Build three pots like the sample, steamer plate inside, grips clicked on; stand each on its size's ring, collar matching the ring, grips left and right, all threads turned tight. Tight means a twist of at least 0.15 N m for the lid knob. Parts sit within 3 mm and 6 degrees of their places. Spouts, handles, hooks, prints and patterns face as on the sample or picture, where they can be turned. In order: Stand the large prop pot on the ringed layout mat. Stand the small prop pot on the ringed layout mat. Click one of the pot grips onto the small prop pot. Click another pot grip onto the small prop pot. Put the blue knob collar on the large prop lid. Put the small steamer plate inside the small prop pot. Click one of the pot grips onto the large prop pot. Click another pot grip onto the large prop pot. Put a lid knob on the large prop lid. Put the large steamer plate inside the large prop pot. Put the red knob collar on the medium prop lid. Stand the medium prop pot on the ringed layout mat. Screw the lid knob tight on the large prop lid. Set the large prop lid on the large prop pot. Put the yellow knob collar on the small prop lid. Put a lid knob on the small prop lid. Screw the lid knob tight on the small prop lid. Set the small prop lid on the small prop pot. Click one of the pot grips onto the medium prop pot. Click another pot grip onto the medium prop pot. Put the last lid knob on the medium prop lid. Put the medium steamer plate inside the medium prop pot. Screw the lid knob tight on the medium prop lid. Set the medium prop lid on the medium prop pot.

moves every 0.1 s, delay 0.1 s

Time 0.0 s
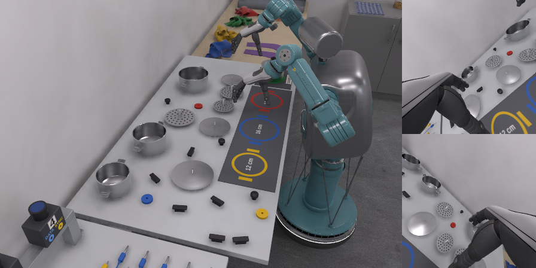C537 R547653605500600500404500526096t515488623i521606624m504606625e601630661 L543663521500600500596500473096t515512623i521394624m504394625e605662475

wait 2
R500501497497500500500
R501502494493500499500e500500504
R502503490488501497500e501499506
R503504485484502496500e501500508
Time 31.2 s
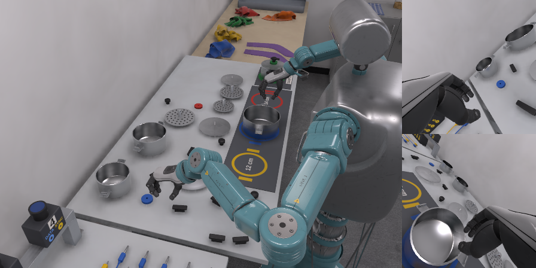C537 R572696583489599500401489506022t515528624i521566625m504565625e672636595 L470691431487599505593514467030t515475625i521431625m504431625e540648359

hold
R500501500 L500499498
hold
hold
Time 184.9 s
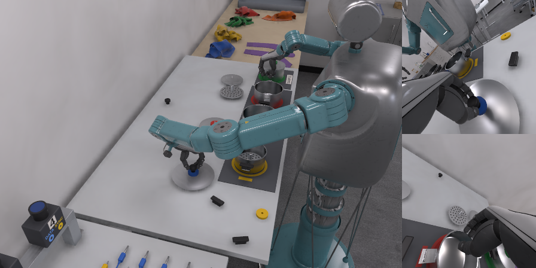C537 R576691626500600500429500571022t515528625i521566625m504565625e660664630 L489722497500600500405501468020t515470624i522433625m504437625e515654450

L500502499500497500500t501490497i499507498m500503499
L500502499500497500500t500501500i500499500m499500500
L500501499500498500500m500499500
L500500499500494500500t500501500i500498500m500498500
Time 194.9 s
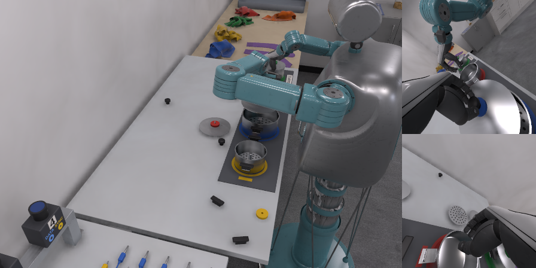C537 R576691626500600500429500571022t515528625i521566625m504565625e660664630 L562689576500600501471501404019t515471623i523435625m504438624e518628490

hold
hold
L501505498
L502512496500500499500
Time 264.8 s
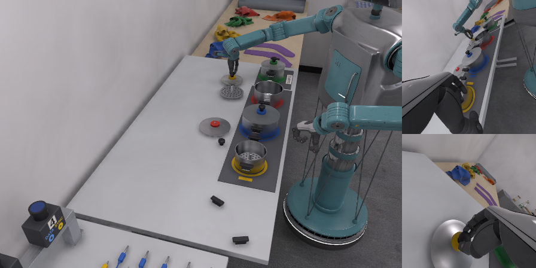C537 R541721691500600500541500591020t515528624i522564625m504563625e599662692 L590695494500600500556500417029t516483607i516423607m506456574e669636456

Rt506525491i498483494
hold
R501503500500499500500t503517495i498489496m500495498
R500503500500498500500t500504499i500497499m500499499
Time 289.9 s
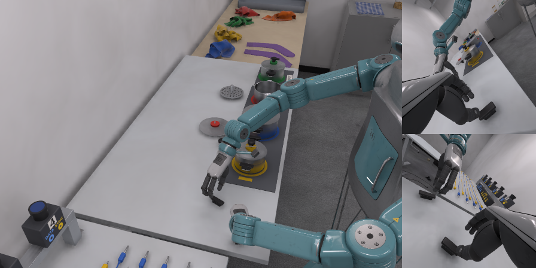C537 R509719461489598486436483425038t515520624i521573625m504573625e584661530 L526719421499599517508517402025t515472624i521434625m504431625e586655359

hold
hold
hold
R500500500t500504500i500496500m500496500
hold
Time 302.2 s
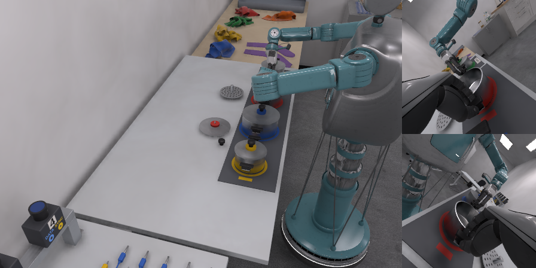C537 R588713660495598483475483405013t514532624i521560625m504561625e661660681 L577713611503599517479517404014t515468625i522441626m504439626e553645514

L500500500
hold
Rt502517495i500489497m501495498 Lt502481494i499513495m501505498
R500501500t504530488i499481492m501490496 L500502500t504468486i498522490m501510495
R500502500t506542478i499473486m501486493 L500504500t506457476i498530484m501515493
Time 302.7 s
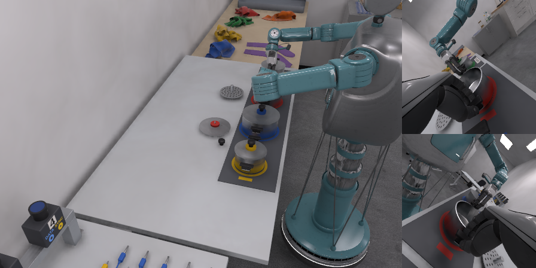C537 R588713660495598483475483405013t515532624i521560625m504561625e661661681 L577713611503599517479517404013t515468625i522441626m504439626e553646514

R500504500i499472486 L500506500
R500505500t506542477i500471485m500485493 L500509500
R500506500 L500512500
R500507500500499499500 L500514500i499530484
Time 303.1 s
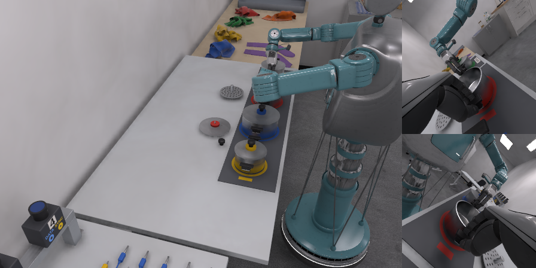C537 R588713660495598483475483405011t515533624i521559625m504560625e661661681 L577714611503598517479518404011t515467624i520441626m505440625e553646514

R500508500 L500515500m500515492
R499509501 L499516500
hold
hold
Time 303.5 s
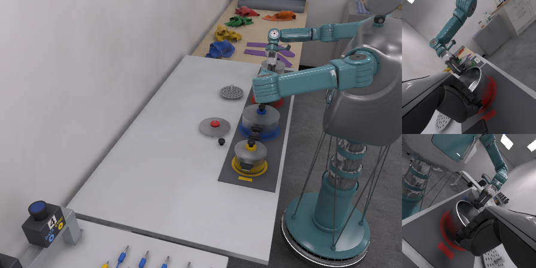C537 R588714660495599484475483405011t514533624i520559625m503560625e661661681 L577714611503598518479518404011t515467624i521441625m504440625e553647514

R500511500 L499513500e500502503
R500513500 L499510500
R500515501 L499508500
R500516500 L499507500
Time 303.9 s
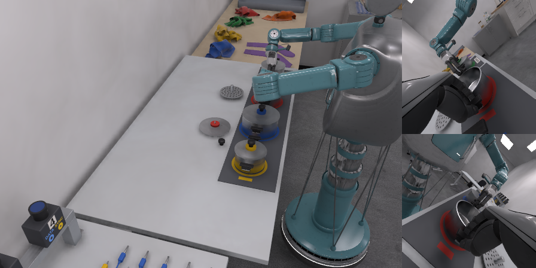C537 R588714660495598483476483405011t514534624i520559625m503560625e661661681 L577714611503598517479518404011t515467624i521441625m504440625e553646515

L499507500
hold
hold
R500510500 L499506500
R500505500e501498501 L499505500
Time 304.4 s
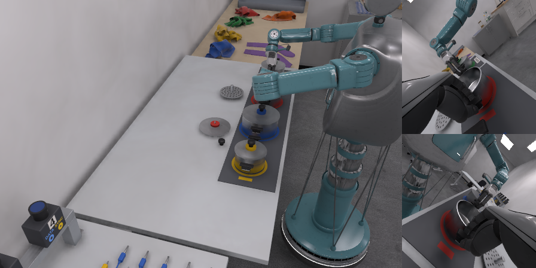C537 R588714660495598483476483405011t514534624i520559625m503561625e661661681 L577714611503598517479517404011t515467624i521441625m504440625e553646515

R500502500 L499502500
R500499500 L499499500
R500497500 L499496500
R500495500 L500495500
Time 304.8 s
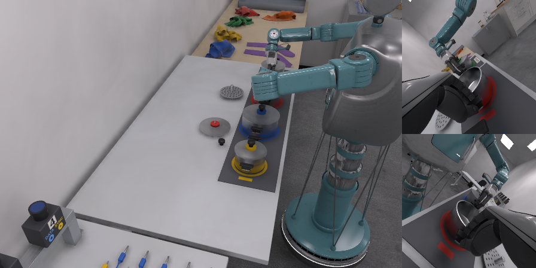C537 R588714660496599484476483404011t514534624i520560625m503561625e661660681 L577714611503599516479517404012t515467624i521441625m504440625e553645515

L500495500
hold
hold
hold
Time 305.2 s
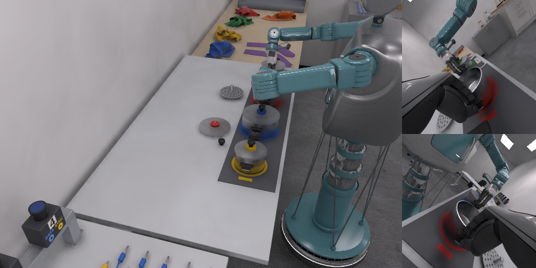C537 R588712660496599484476483405011t514534624i520560625m503561625e661660682 L577712611503599516479517404012t515467624i521441625m504440625e553644515

R502500501499502500500 L499501501501502500500
R504501502499504500500 L498502503501504500500
R504503503500504500500 L497503504500504500500
R502503502500503501500 L497504503500503500500
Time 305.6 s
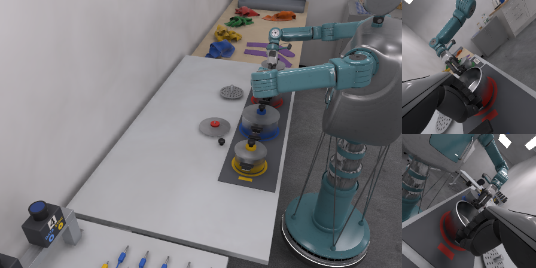C537 R589713660496599483472483406011t514534624i520560625m503561625e663660682 L576713612504599517476517404012t515467624i521441626m504440625e553643516

R501502500
R501501500
L500500500
hold
hold
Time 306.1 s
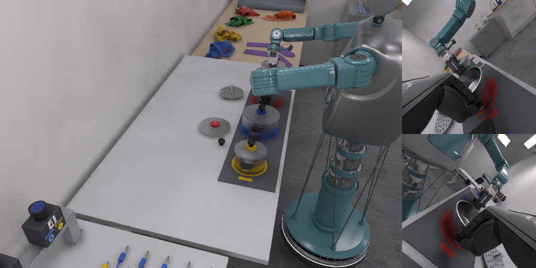C537 R589714660494598484471483406011t514534624i520560625m503561625e665661683 L575714613504599516474517405012t515467624i521441625m504440625e553642517

R501499500500501500500 L500499500501501500500
R502499499500503500500 L499499500501502500500
R503499499499503500500 L497500500500503500500
R503500499499503500500 L497500501500503500500
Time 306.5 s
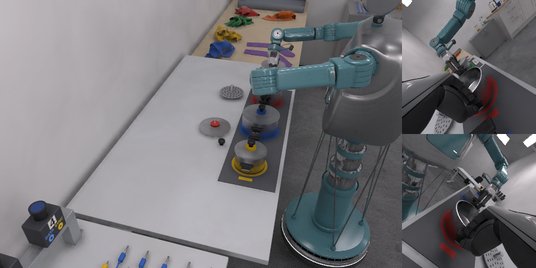C537 R590714660494599484468483407011t514534624i520560625m503561625e666661683 L575714613505598517472517405012t515467624i521441625m504440625e553642518

hold
L500500500e500498501
R500500500 Le500498501
hold
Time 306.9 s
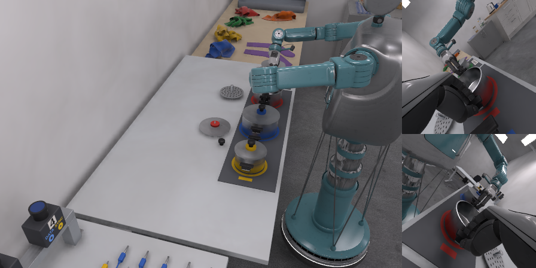C537 R590713660494598484466483408011t514534624i520560625m503561625e667661684 L575714613505599516470517406012t515467624i521441625m504440625e552641519

Rt505533485i499477490m501488495 Lt504467485i499523490m500512495
R500500500500500500500t501512496i500492497m501496498 Lt501488496i500508497m500504498
Rt499500500i499500500m500501500 L500500499t500501500i501500500m501500500
Rt499499500i497501500 Lt501501500i501499500m501499500
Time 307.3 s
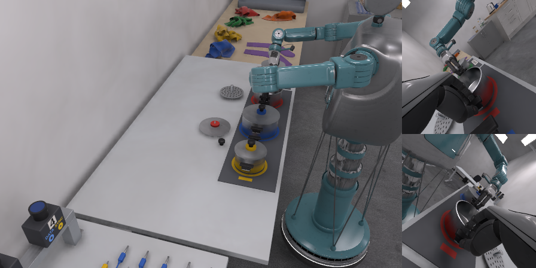C537 R590714660494599484466483408013t515533624i523560626m504561625e667661683 L575714613505598517470517406013t514468624i520440626m504439625e552641519

Rt499499500i499501500m499502500 Lt500501500i500499500m500499500
Rt500498499i499502499 Lt500502499i500498499m500498499
Rt500497499i499504499m500504499 Lt500504500i500496499m500496499
Rt500497500m500503500 Lt500503500i500495499
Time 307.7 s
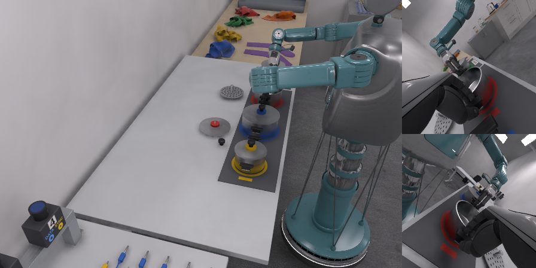C537 R590714660494598484466483408018t515530624i521563625m503564625e667661683 L575714613505598517470517406018t515470623i521437625m504437625e552641518

Ri500502500m500501500 Lt500501501i500497500
Rm501499500 Lm500500501
R501500501m501499500 L500500499i500501500
Li500501500
Rt501501500
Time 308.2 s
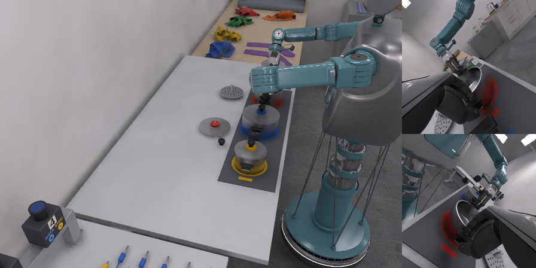C537 R590714660494598484466483408023t514527624i520566625m504565625e667661683 L575714613505598517470517406023t514472624i521434625m504434626e552641518

hold
Ri501500500
R499499500
R500495500 L500496500
R499489500500501500500 L499492500
R495485500501506500500 L498485498499499500500
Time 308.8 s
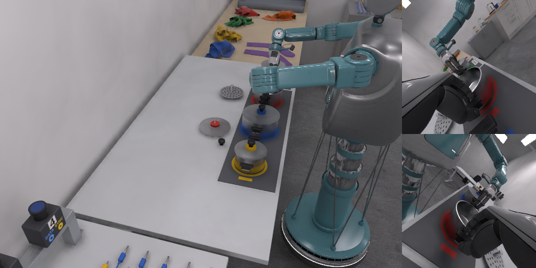C537 R591713660494598484466483407022t515528624i521566625m504565625e667660684 L575713613505598517470517406023t515472624i521435625m504434626e552640518

R488484499501512499500 L496480495499497500500
R483487498501516499500 L489480487499495500500
R479492498502517499500 L481483478499493500500e500486475
R477496497502518499500 L475488471498491500500e501485470
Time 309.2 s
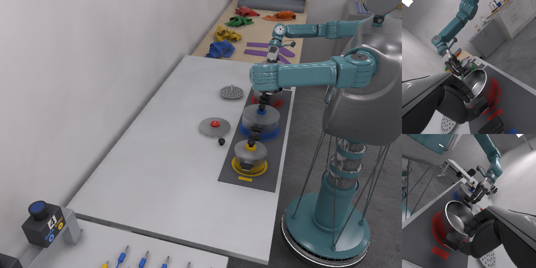C537 R586707660493599486453484413022t515528624i521566625m504565625e668658685 L572706610504599516474516405023t515472624i521435625m504434626e552636514

R476497497501518499500e493495500 L472493468497490500500
R476499498501518499500 L471496467497490500500
R476499498502518499500 L471497467498491500500
R477501497502519498500 L470500466497491500500
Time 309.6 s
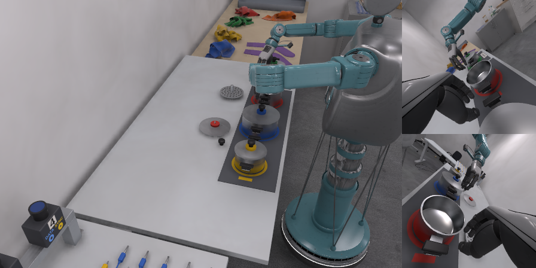C537 R576705660492599490432487428022t515528624i521566625m504565625e665656685 L561702597502599513488513402023t515472624i521435625m504434626e553631500

R476500498502519498500 L470502466497490500500
R476501498501518499500 L470503467497490500500
R476501498501518499500 L471504466497490500500
R476502498501518498500 L470505466498490500500
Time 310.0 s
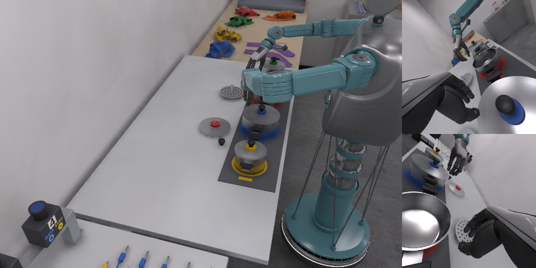C537 R566706659492600495415491449022t515528624i521566625m504565625e660655683 L548703583501600510501510400023t515472624i521435625m504434626e557632488

R476502498501518498500 L471506467498490500500e510499479
R476503498501518499500 L471508467497490500500e508500485
R476502499501519499500 L471508467497491500500e508502486
R477504499500519498500 L471511467497490500500e507504488
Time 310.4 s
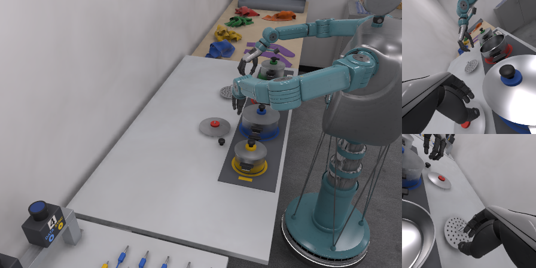C537 R556707658494600498404494473022t515528624i521566625m504565625e652654679 L536705568500600507516507402023t515472624i521435625m504434626e561632479

R477504498500519498500 L471512468498490500500e506503490
R477505498500518498500 L472515469498490500500
R476506498501518498500 L474516471498491499500
R477508498500518498500 L479518476498492499500
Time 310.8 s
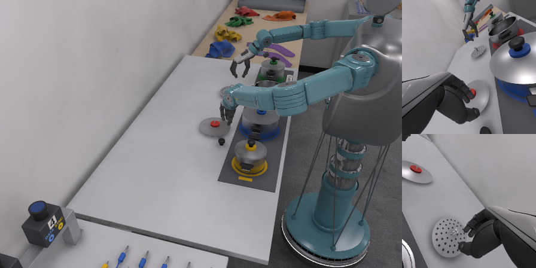C537 R546708658497600499400497500022t515528624i521566625m504565625e643654672 L524710555499600503530503405023t515472624i521435625m504434626e564634474

R479509498500518498500 L485518483498494500500
R485509499500514499500 L492515491498496500500
R492508499500510500500 L496510496499497500500
R497506500 L499505499
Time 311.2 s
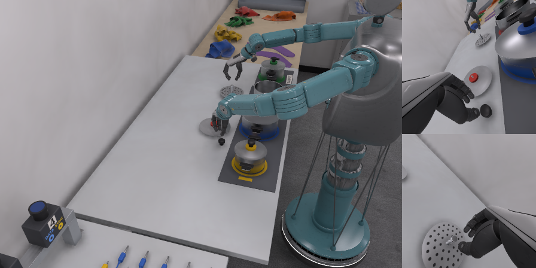C537 R538712657500600499403500524022t515528624i521566625m504565625e633654662 L517717547500600501539500408023t515472624i521435625m504434626e564636474

hold
R500500500501500500500
hold
hold
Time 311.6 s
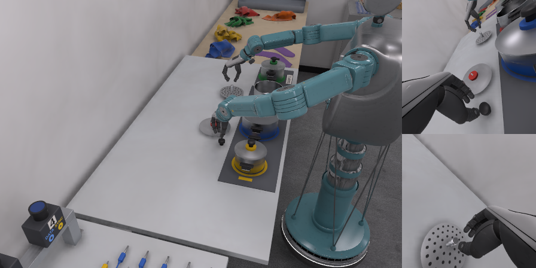C537 R537713657500600499404500528022t515528624i521566625m504565625e632655660 L517719547500600500540500408023t515472624i521435625m504434626e564636474

R502505498t500497500i500503500m500503500e500500501 L504504500t501502500i500497500m500497500
R503510495500500499500e500501499 L507509499t501508500i500492500m500492500
R503516494 L507515498i500492500m500492500
R501520495 L505519499t500506500
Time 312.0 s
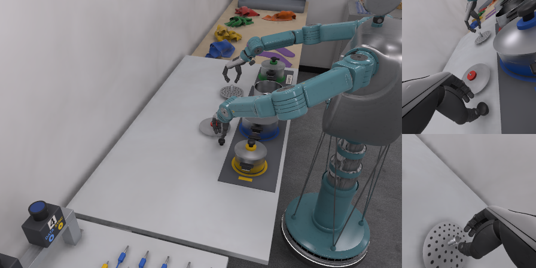C537 R538715656500600500404500528026t515526624i521568625m504567625e632655660 L518720547500600500540500408029t515475625i521431625m504431626e564637474

R501519498 L502519500
R500514499 L501514500
R500508500 L500507500
hold
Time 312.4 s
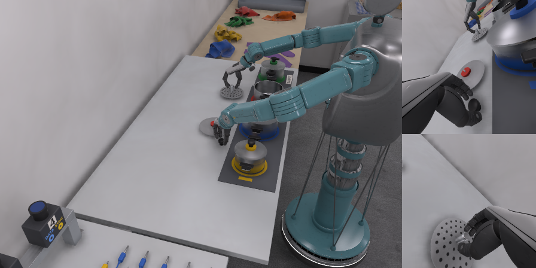C537 R538723655501600500404501528028t515525624i521569625m504568625e632658658 L520727546500600500540500408040t515481625i521426625m504426626e563640476

L500500500
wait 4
R500499500
hold
hold
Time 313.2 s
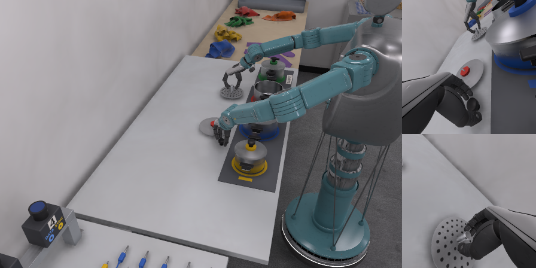C537 R538723655501600500404501528028t515525624i521569625m504568625e632658657 L520728546500600500540500408040t515481625i521426625m504426626e563640476

hold
Rt500504500i500496500m500495500 Lt500494500i500504500m500506500
hold
Rt500504500i500496500m500495500 Lt500494500i500504500m500506500
Rt500504500i500496500m500495500 Lt500495500i500504501m500506500
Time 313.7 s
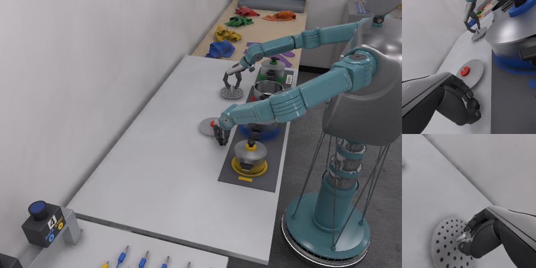C537 R538723655501600500404501528021t515529624i521565625m504564625e632658658 L520728546500600500540500408031t515476625i521429625m504431626e563640476

Ri500496500m500495500 Lt500496500i500504500m500506500
Rt500503500i500496500m500495500 Lt500495500i500506500m500506500
Rt500503500i500495500m500495500 Lt500500499i500506500m500500499
Rt500503500i500495500m500495500 Lt500498500i500501500m500503499
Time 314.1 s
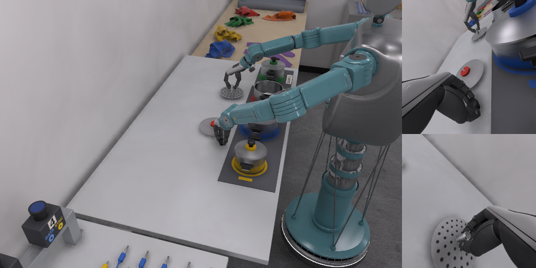C537 R538723655501600500404501528012t515532624i521561625m504558625e632658658 L520728546500600500540500408024t515474625i521434626m504436627e563640476

Rt500504500i500499500m500495500 Lt500490497i500503498m500505498
Rt499500500i500499500m500497500 Lt501483496i500507497m500507498
Rt500506498i499495498m500499499
Rt501513496i499489496m500498498 Li499508498
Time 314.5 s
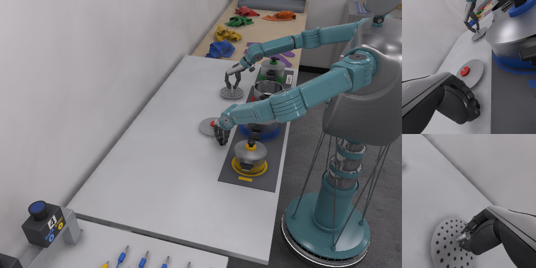C537 R538723655501600500404501528008t515533624i522559626m504553625e632658658 L520728546500600500540500408022t516472624i521435625m504436626e563640476

Rt502518494i499487495m501496497
Rt503516494
Rt503516494i499486495m500497499
hold
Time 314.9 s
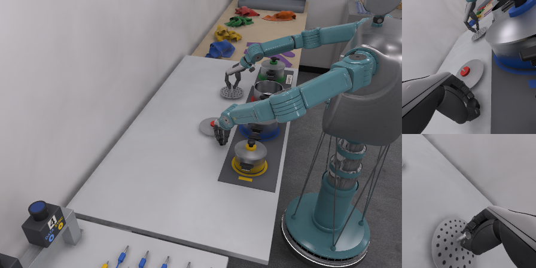C537 R538723655501600500404501528003t514536623i522558625m505550623e632658658 L520728546500600500540500408022t516472625i521435625m504436626e563640476

Rt504515495m500499500
Ri498485494
hold
R500499500 L500497500
R500495500 L500492500
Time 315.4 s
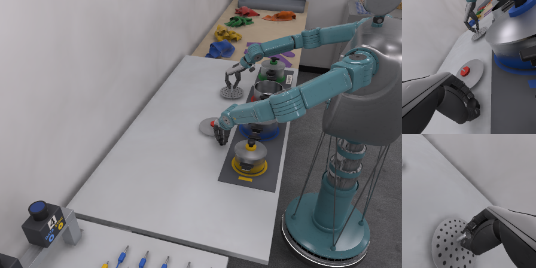C537 R538723655500600500404500528002t514536624i521558626m505549623e632658658 L520728546500600500540500408022t516472625i521435625m504436626e563640476

R500489500 L501486500499496500500
R500481499 L503481501499489500500
R502474499 L506478502500484500500
R506467498 L507478503500482500500t500484495i500509497m500508497
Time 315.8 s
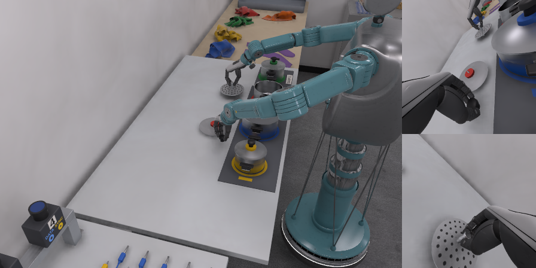C537 R538717654501600500404501528002t514536623i521558626m505549623e632657659 L521722546500600499549499413022t516472625i521435625m504436626e564637474

R511463496e509482520 L508478504500481500500t500482495i500510497
R516463493t505516494 L508479504500481500500t501481494i500511497
R523468491 L509479504500481500500
R529474489 L509479504500481500500
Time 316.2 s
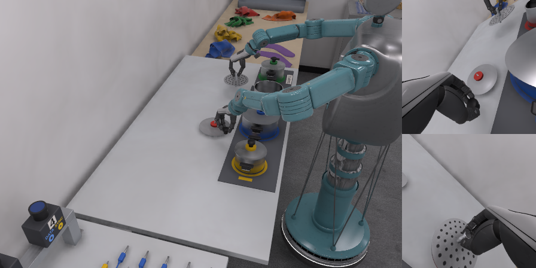C537 R543702652500600500404500528002t514536623i521558626m505549623e636650667 L524712548500600499570499429021t515472624i521436625m503436626e567635470

R534480488 L510479505500481500500m501509497
R536485486 L510479505501482500500
R538491485499500499500 L510480505500482500500
R539496485e520498515 L511480504500481500500
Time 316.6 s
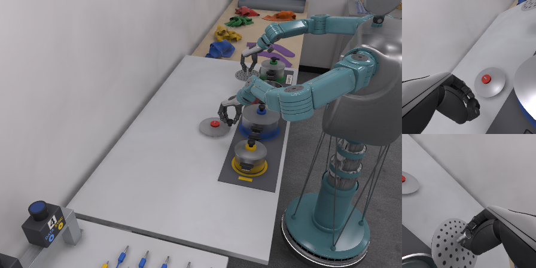C537 R558694647500600500404500528002t514537623i521559626m505549623e644648676 L528704550500600500587500450021t515472624i522436625m504436626e567634469

R539500485e519499513 L511479505500481500500
R538503485e518502511 L511480504500482500500
R534505487t506515495m500501500 L511480505500482500500
R528506489 L511480505500482500500
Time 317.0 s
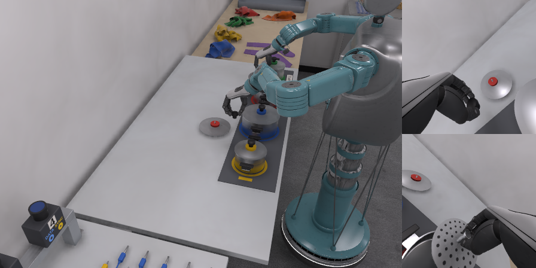C537 R574694641500600500404500528002t514537623i521559626m505549623e653648681 L533695551500600500597500475021t515472624i522436625m504436626e565632472

R520505492 L509482505500484500500
R513503495 L507488503499488499500
R507502497 L504493501499493499500
L502497500500497500500
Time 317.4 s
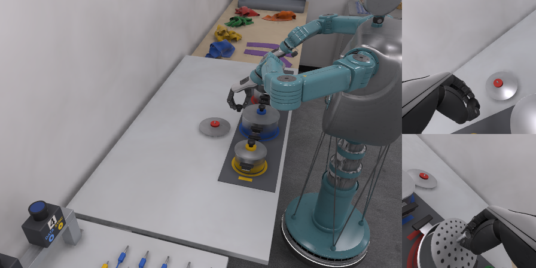C537 R582696638501600499404501528003t516536624i521559626m505549623e657650683 L536688553500600500600500496021t515472624i522436625m504436626e561630478

Rm500499500 L501499500500499500500
hold
hold
R500506500500500501500
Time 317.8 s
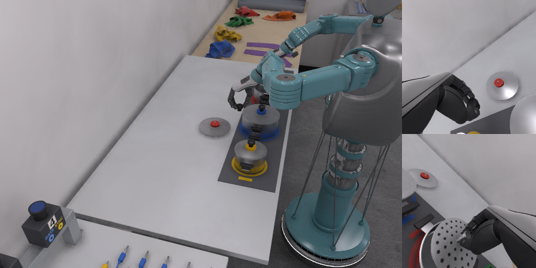C537 R582696638501600499404501528003t516536624i521558626m505549623e657650683 L537688553500600500600500498021t515472624i522436625m504436626e561630479

R502513499500500503500
R503524499500500503500
R502532500500500503500
R500537500e506517496
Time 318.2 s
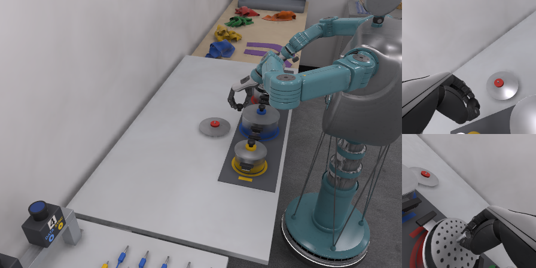C537 R583704637497600499404498528002t516536624i521558626m505549623e659654683 L537688553500600500600500498021t515472624i522436625m504436626e561630479

R500537500e504515495
R500530499e502512496
R501522500
R500515500t503515494
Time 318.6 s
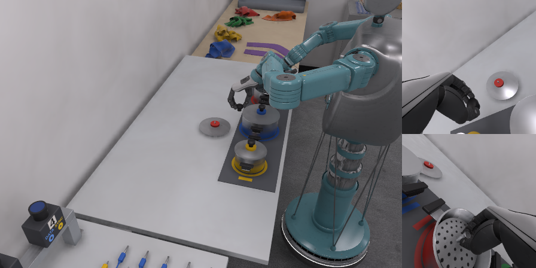C537 R583718637497600500404497528002t516536624i521558626m505549623e661660681 L537688553500600500600500498021t515472624i522436625m504436626e561630479

R500511500
R500506499
hold
R500500500
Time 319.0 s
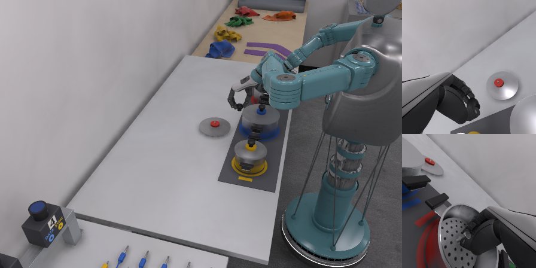C537 R583721637496600499404497528002t515536623i521558626m505549623e661663680 L537688553500600500600500498021t515472624i522436625m504436626e561630479

hold
Rt503512497i499488496
Rt501504499i500496499
Rt500499500i500501500m500501500
Ri500501500m500502500
Rt500498500i500502500m500503500
Rm500503500
Rt500494500i500505500m500508501
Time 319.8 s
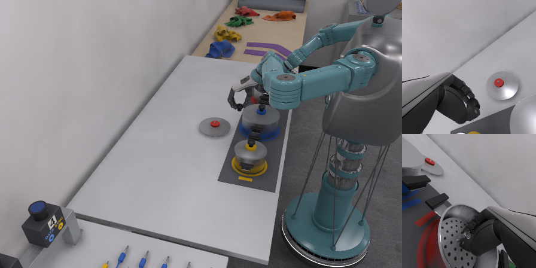C537 R583721637496600499404497528007t515534624i521561626m504551623e661663680 L537688553500600500600500498021t515472624i522436625m504436626e561630479

Rt500492500i500506499m500514501
Rt500495501m500513502
hold
Rt500499500
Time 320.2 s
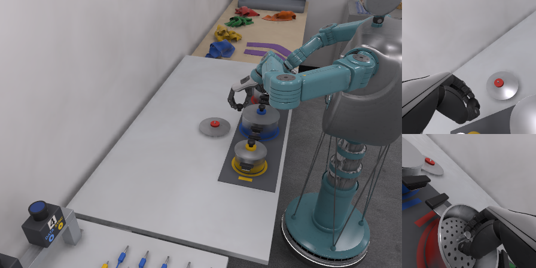C537 R583721637496600499404497528024t515527624i521567625m504565624e661663680 L537688553500600500600500498021t515472624i522436625m504436626e561630479

hold
Rm500501500
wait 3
R500495500 L498502502500499500500
R500489500 L496504504500497500500
R500478500 L493508507500494500500
